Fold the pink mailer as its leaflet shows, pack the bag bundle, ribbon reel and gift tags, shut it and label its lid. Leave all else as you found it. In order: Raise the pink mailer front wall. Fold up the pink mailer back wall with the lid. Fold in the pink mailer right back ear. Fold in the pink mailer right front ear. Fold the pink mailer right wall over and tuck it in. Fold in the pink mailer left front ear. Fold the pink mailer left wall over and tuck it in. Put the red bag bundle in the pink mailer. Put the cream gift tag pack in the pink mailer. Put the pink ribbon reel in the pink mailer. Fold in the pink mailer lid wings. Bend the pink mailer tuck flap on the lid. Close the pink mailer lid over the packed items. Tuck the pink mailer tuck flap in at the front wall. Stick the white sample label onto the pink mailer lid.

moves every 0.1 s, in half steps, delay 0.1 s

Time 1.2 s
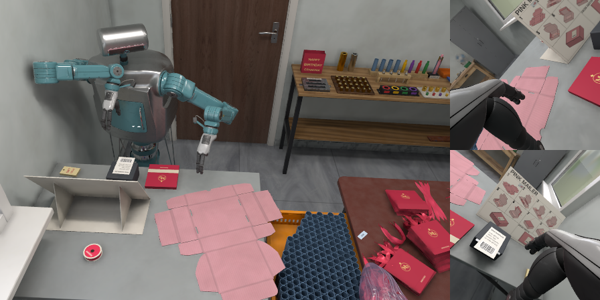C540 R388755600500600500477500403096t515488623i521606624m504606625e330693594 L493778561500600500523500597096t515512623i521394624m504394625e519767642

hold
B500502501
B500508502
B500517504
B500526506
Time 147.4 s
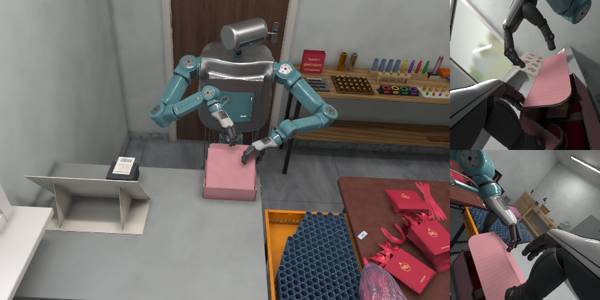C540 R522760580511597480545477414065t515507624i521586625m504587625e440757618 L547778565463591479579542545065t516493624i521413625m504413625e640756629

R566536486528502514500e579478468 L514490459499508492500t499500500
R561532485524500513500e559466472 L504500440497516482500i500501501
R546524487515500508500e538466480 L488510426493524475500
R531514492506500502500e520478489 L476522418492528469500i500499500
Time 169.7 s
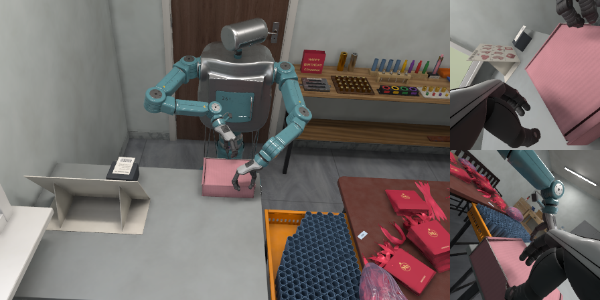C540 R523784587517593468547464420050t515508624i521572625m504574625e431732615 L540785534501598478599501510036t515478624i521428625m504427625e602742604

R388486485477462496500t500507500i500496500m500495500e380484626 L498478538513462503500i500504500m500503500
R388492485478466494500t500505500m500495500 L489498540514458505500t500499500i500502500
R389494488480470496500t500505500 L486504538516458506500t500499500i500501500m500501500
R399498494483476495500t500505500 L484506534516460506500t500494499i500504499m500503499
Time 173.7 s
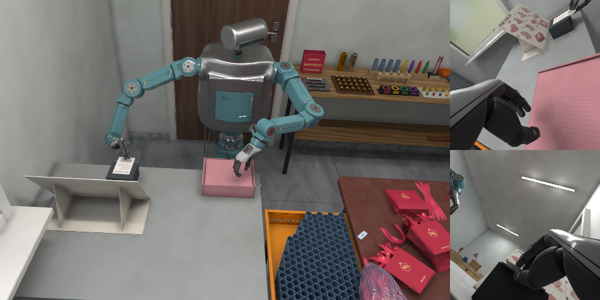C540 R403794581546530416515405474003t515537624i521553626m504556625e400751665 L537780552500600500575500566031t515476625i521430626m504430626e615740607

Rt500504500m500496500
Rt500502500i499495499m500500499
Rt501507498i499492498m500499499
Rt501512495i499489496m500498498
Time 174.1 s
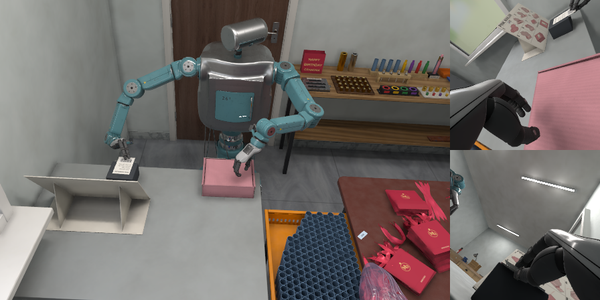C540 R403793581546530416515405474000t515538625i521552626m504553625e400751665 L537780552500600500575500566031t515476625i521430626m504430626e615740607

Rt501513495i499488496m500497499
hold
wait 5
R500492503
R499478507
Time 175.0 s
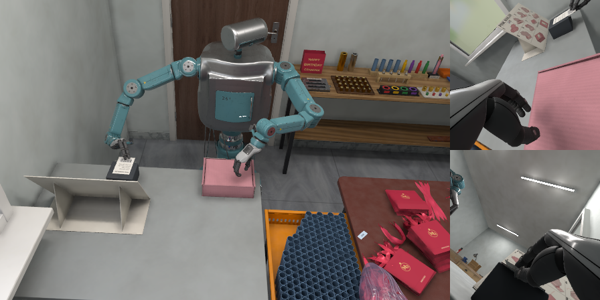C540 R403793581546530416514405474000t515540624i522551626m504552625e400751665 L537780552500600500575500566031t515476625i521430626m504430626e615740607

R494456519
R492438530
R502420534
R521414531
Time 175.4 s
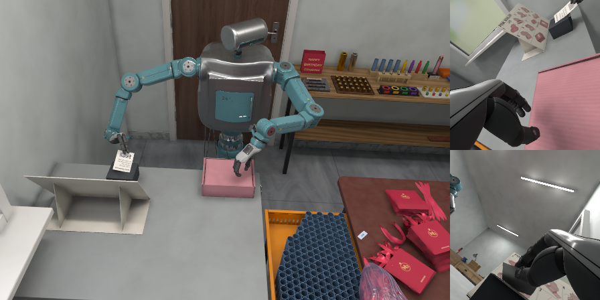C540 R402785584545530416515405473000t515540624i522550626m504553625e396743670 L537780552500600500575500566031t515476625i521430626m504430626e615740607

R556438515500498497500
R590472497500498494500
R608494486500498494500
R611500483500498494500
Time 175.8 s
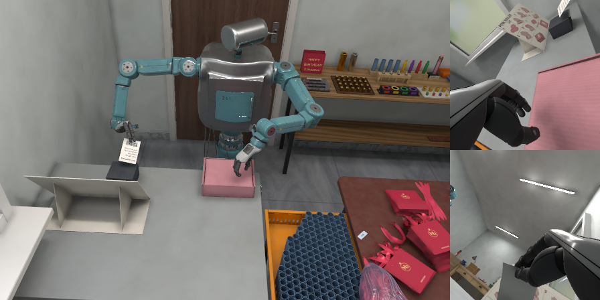C540 R410773588546530417514405473000t515540624i522550625m504553625e394730678 L537780552500600500575500566031t515476625i521430626m504430626e615740607

R611500483
R611500483501500496500
R609500484501500496500
R609500484500498494500
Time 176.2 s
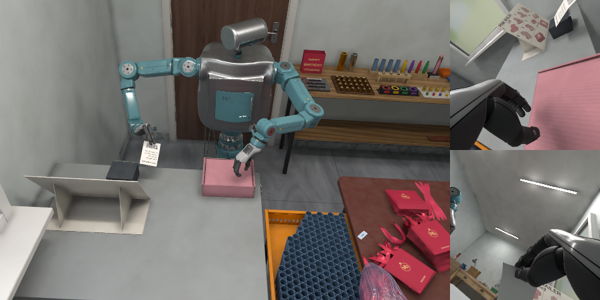C540 R437773584547528417510404473000t515540624i522550625m504553625e394733676 L537780552500600500575500566031t515476625i521430626m504430626e615740607

R611500483m500496498
R611502483501498496500e516548458
R611502483501498496500
R611500483500500494500
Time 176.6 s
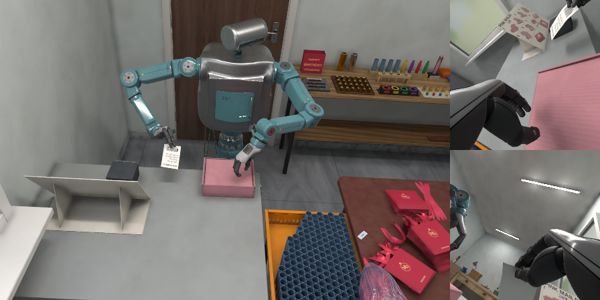C540 R460773581549527417507404473000t515540624i522550626m504553625e396743669 L537780552500600500575500566031t515476625i521430626m504430626e615740607

R609500484
R608500483500500497500
R608500483501498496500
R611502483501498496500e559566445
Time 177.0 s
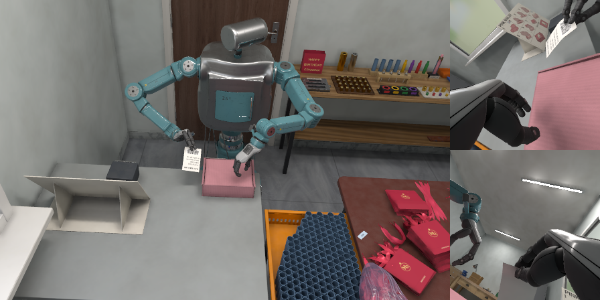C540 R484773577550525417504404473000t515540624i522550626m504553625e404756659 L537780552500600500575500566031t515476625i521430626m504430626e615740607

R611502483500500497500e567562444
R607500484498500496500e573558447
R594500487501498496500
R573500489
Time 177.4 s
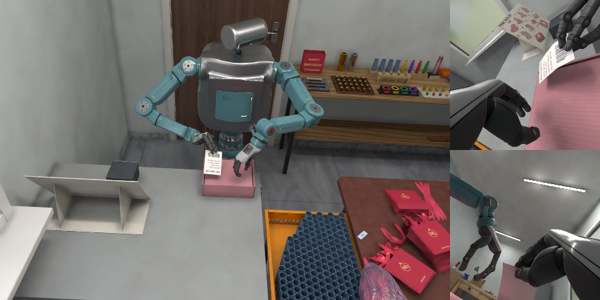C540 R507773574551523417500404473000t515540624i522550626m504553625e418770648 L537780552500600500575500566031t515476625i521430626m504430626e615740607

R541500493501500498500
hold
hold
hold
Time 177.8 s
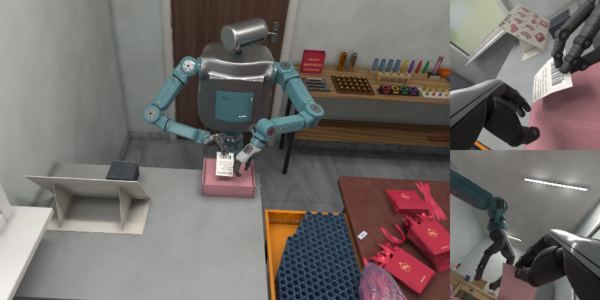C540 R518773572552523418499404472000t515540624i522550626m504553625e426775644 L537780552500600500575500566031t515476625i521430626m504430626e615740607

hold
hold
R500512503502504494500 L486504509
R500526503506510487500 L470506519
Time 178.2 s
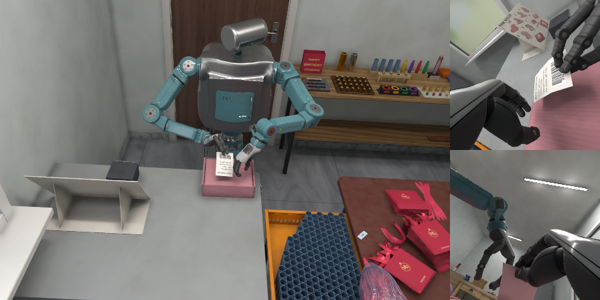C540 R518773572552523418499404472000t515540624i522550626m504553625e426775644 L537780552500600500575500566031t515476625i521430626m504430626e615740607

R500534503506510484500 L455510521
R500534503506508487500 L443512517500498500500
R501536508504506493500 L433520513
R501534511 L431528509
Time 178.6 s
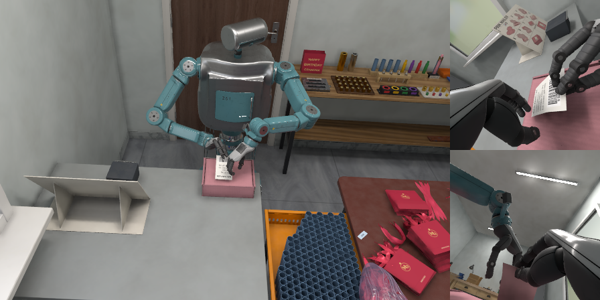C540 R518779573549522416488406469000t515540624i522550626m504553625e430780646 L528782556500600501575499566031t515476625i521430626m504430626e610742605

R501528511 L454534505
R501520508 L480532501
R502516507 L496528502
R502512504 L499524502
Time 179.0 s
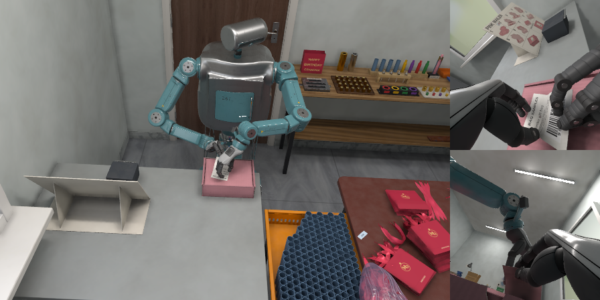C540 R517785575548522415487406468000t514540624i522550626m504552625e431782648 L518789557500600501575499566033t514478625i521430626m504430626e602745604

Rt503512495i498491496 L499514502t501498500
hold
Lt502496499i500498500
Lt503496499
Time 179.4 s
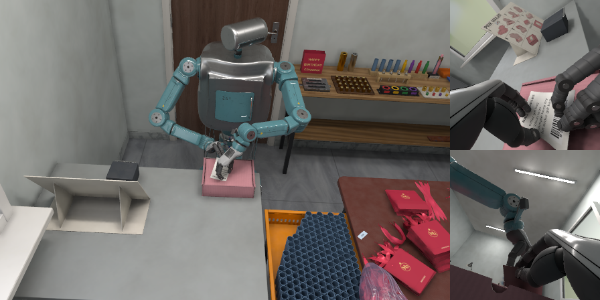C540 R517787576548522415487406468000t514540624i521550626m504551624e432783649 L518791557500600500575500566033t514479625i521432625m504430626e601746605

L503506500t503495499
L503492500
L500474500t503495500
R500494500500498500500 L498460499
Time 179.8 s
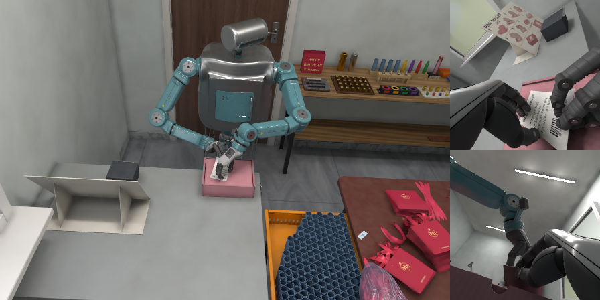C540 R518787576548522415487406468000t514540623i520551626m504551624e432783649 L518791557500600500575500566033t514478624i521430625m504430626e602746605

R498490499500496500500e491488489 L499458502
R498490496500490500500 L500474500
R498494496500482500500 L500490500t501501500
R500498497500478500500 Lt501502500
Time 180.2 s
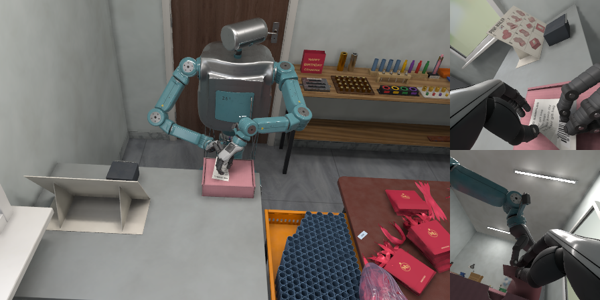C540 R518785575551522417488406468000t515540623i520551626m504552625e430781647 L518783557500600500575500566028t516473624i521430625m504430626e602743604

R500500497500478500500
R500504500500484500500 Lt500502500
R500508500500492500500 Lt500502500
Lt500502500
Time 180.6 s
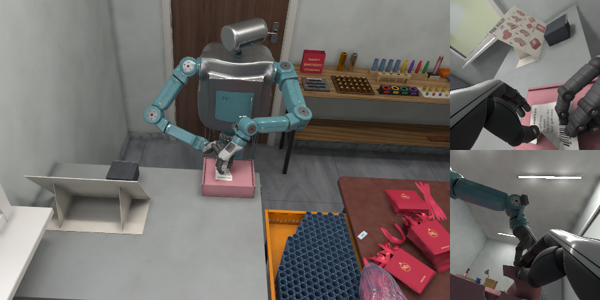C540 R518785575562522425493406466000t515540623i520551626m504552625e426777645 L518783557500600500575500566029t516474624i521430625m504430626e602742604

Lt500502500
hold
hold
L504504498t500508501i500494500m500494500
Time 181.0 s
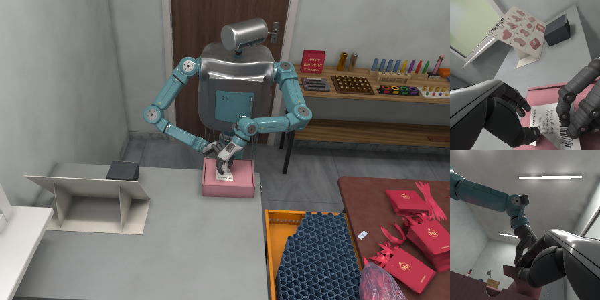C540 R518786576563522426493406466000t515541623i520551625m504552625e426777645 L518783557500600500575500566032t516476624i521430625m504430626e602743604

L508508497t500514500i500489500m500489500
L510512495t500515500i500491500
L511514494t500512500
L511514494t500501500e509500502
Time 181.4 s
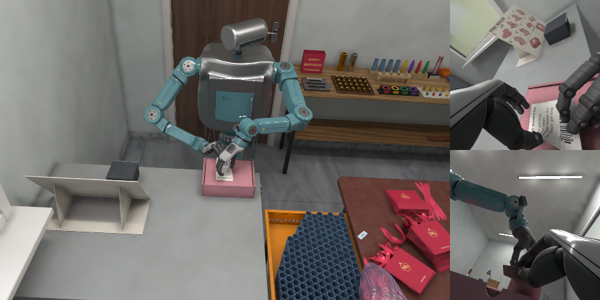C540 R518786576563522426493406466000t515541623i520550625m504552625e426777645 L519784556500600501575500566052t515488624i521421625m504421626e602743604

L510510495t500496500
hold
L500502500
hold
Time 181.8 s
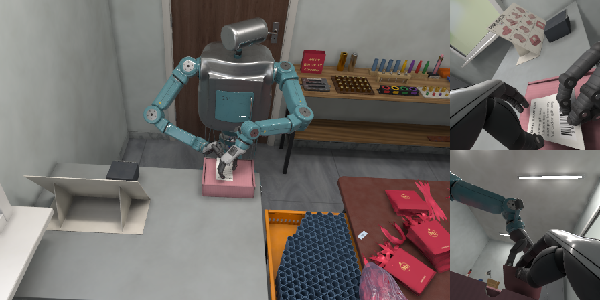C540 R518786576563522426493406466000t515541623i520550625m504552625e426777645 L521786555500600500575500566054t515489624i521420625m504419626e604743604

L500500500
Rt502511497m501497498
hold
L499498502t500497500i500503500m500503500
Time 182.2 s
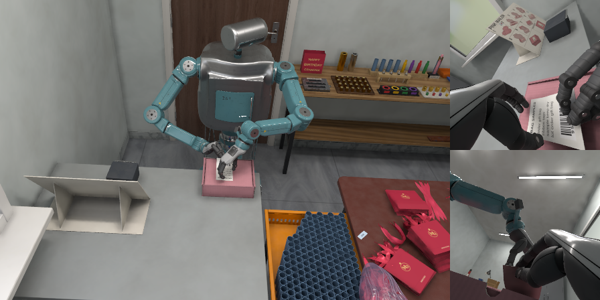C540 R518786576563522426493406466000t515540624i520550625m504552625e426777645 L521786555500600500575500566054t515488624i521420625m504419626e604743604

L493490502t500492500i500508500m500509500
L486486504t500499500i500501500m500501500
L486496507t500495499i500503499m500502499
L488512508t500499500i500502500m500503500
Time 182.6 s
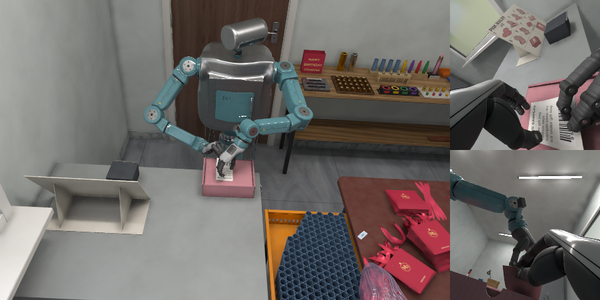C540 R518786576563522426493406466000t515541624i520550625m505553625e426777645 L519784556500600500575500566045t515484624i521424625m504424626e603743604

L493526505t500496500i500505500m500505500
L497530503t500496500m500505500
L500528500i500504500m500504500
L500522500t499496500m500502500
